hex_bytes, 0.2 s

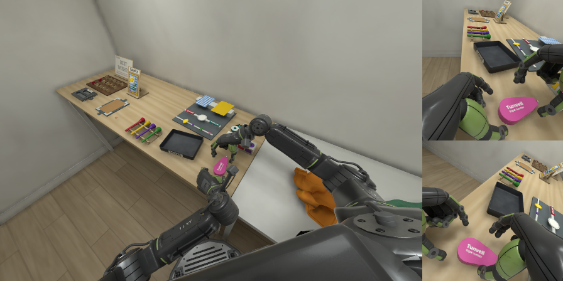R 50 527 372, -11 97 -21, -89 -1 46, 63, tips 15 8 124, 24 86 125, 6 86 125, -10 41 66, -21 39 59. L 13 550 302, 34 73 60, 87 -1 -49, 44, tips 15 -6 124, 15 -87 125, 6 -44 74, -10 -40 66, -21 -39 60. Base. Camera 1396, 0 75 67, 100 0 0

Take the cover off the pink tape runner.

80080080080080080057D8008008008008008008008008008008008008008008008358128548008008008AB800800800800800800800800800800800800800800800800800800
